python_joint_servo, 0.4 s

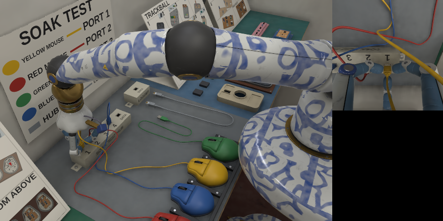R joints -44 71 -46 64 -131 -60 118, 625 228 54, 5 0 -100, 50 87 2, 21, tips 0 -18 132, 17 9 132, -16 9 133. Torso joints 585. Base. Camera 131 616 675, 37 -66 -65, -87 -49 0
arm.servo_j([-0.775, 1.243, -0.801, 1.115, -2.279, -1.054, 2.063])
arm.gripper.move(0.021)
arm.move_thumb(0.000, -0.018, 0.132)
arm.move_index(0.017, 0.009, 0.132)
arm.move_middle(-0.016, 0.009, 0.133)
torso.move(0.585)
base.move(0.000, 0.000, 0.000)

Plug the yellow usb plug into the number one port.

arm.servo_j([-0.781, 1.243, -0.805, 1.117, -2.282, -1.052, 2.067])
arm.gripper.move(0.016)
arm.move_thumb(0.000, -0.013, 0.132)
arm.move_index(0.013, 0.007, 0.132)
arm.move_middle(-0.012, 0.007, 0.133)
